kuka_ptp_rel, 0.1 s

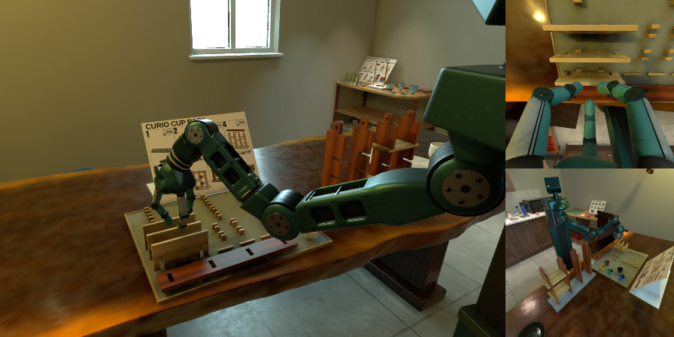R joints -47 56 76 17 -95 160, 453 450 138, 0 0 -100, -27 -96 0, 27, tips 0 -22 153, 19 11 152, -19 11 152. Torso joints 528. Base. Camera -318 462 605, 89 -24 -39, -25 -97 2

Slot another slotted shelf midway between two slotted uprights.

PTP_REL {A1 -0.06, A2 -1.34, A3 0.08, A4 -0.06, A5 1.23, A6 -0.34}
GRIP(28.0)
